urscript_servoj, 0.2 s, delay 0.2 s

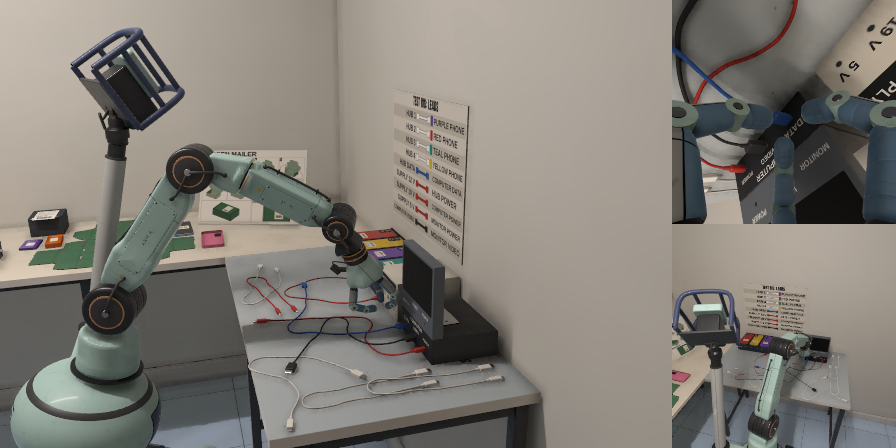R joints 14 15 91 18 39 -32, 594 -102 66, 41 5 -91, 90 11 42, 29, tips 0 -18 131, 21 12 133, -21 12 133. Torso joints 74. Base. Camera 171 -1407 710, 22 93 -30, 97 -24 -2
servoj([0.2421, 0.2592, 1.5901, 0.3115, 0.6834, -0.5523])
rq_move(204)
set_thumb([0.000, -0.018, 0.131])
set_index([0.021, 0.012, 0.133])
set_middle([-0.021, 0.012, 0.133])
set_torso([0.074])
set_base([0.000, 0.000, 0.0000])

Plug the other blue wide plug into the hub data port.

servoj([0.1088, 0.1851, 1.6752, 0.3532, 0.7876, -0.8874])
rq_move(196)
set_thumb([0.000, -0.025, 0.133])
set_base([0.000, 0.000, 0.0001])
